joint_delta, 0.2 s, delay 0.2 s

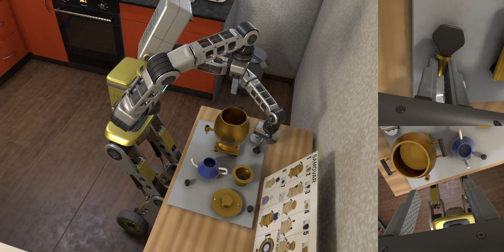R joints 152 0 -126 61 -23 100 -134, 403 -11 467, 0 0 -100, 0 -100 0, 58. L joints 84 16 -102 51 -81 84 -57, 543 137 38, -17 0 -99, -99 2 17, 11. Torso joints 357. Base. Camera 550 -925 1202, -23 65 -73, 93 38 5

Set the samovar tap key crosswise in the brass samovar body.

R500500500499500501500500 L582592540619553553534489 B500500500
